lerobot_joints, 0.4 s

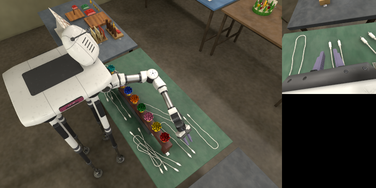R joints 14 85 104 88 119 35 -35, 547 -627 872, 7 -71 -70, -99 -11 1, 28. Torso joints 678. Base. Camera -20 -858 2248, 32 47 -82, 81 -58 -2
{"j1.pos": 14.3, "j2.pos": 85.0, "j3.pos": 103.8, "j4.pos": 88.1, "j5.pos": 119.0, "j6.pos": 34.9, "j7.pos": -35.2, "grip.pos": 26, "t1.pos": 678.5, "forward.pos": 0.0, "left.pos": 0.0, "turn_left.pos": 0.0}

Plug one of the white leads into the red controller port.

{"j1.pos": 14.9, "j2.pos": 83.5, "j3.pos": 104.6, "j4.pos": 86.5, "j5.pos": 120.2, "j6.pos": 33.6, "j7.pos": -34.2, "grip.pos": 26, "t1.pos": 678.5, "forward.pos": 0.0, "left.pos": 0.0, "turn_left.pos": 0.0}
